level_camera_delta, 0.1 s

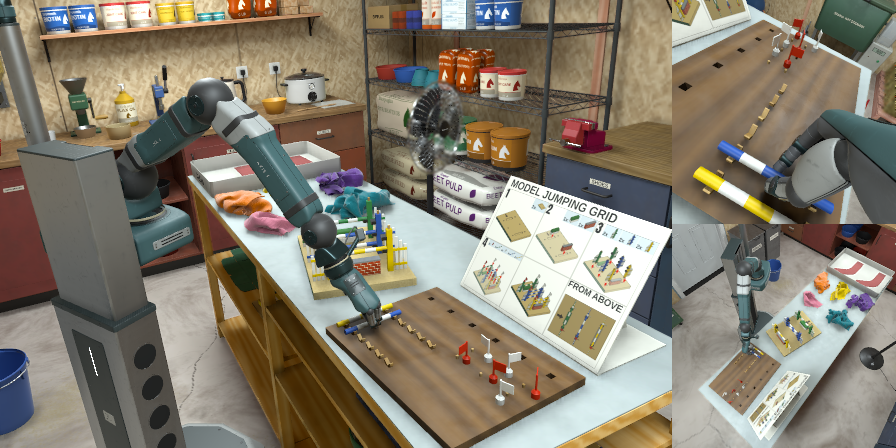R 33 650 1038, 16 92 36, 47 25 -85, 0, tips 15 35 124, 16 57 126, 6 44 69. Base. Camera 684, -3 37 93, 100 7 0

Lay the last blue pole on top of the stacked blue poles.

R501484501500500500499t500506499i501495499m500500499 B500500500
